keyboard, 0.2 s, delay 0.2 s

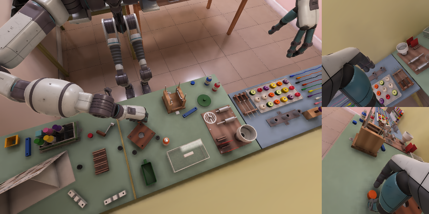R -118 739 272, 0 100 0, 100 0 4, 18, tips 21 31 153, 23 85 155, 9 54 92. L 525 442 520, 0 100 0, -27 0 96, 119, tips 22 14 152, 30 -130 154, 6 -130 154. Base. Camera 767, 0 91 42, 100 0 0

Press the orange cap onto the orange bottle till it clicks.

R> f1 x7 thumb 0 4 0 index 0 -6 0
